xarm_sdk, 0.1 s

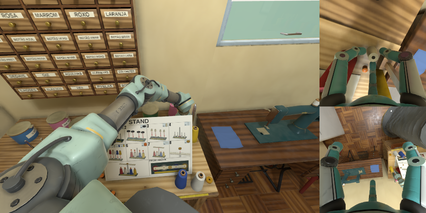R 336 -339 1405, 0 0 -100, 0 100 0, 142, tips 0 -82 147, 71 41 147, -71 41 147. L 651 255 886, 20 5 -98, 98 -1 20, 38, tips 0 26 146, 23 -13 146, -24 -14 147. Base. Camera 97 47 1536, 63 43 -65, 57 -82 0
right.set_servo_cartesian([336.1, -338.9, 1404.6, 180.0, -0.2, 180.0])
right.set_gripper_position(850)
right.move_thumb(0.0, -81.8, 146.7)
right.move_index(70.7, 40.8, 146.7)
right.move_middle(-70.7, 40.8, 146.7)
left.set_servo_cartesian([651.4, 255.2, 885.7, 168.7, -3.0, 89.9])
left.set_gripper_position(226)
left.move_thumb(0.0, 26.5, 146.1)
left.move_index(23.2, -13.1, 146.5)
left.move_middle(-23.9, -13.7, 147.0)
base.move(0.0, 0.0, 0.0)

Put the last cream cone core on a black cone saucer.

right.set_servo_cartesian([336.3, -338.7, 1404.6, 180.1, -0.2, 180.0])
right.move_middle(-70.7, 40.8, 146.8)
left.set_servo_cartesian([651.4, 255.6, 885.4, 168.7, -3.1, 89.9])
left.set_gripper_position(196)
left.move_thumb(0.0, 22.5, 146.1)
left.move_index(19.2, -11.1, 146.5)
left.move_middle(-18.9, -10.7, 146.1)
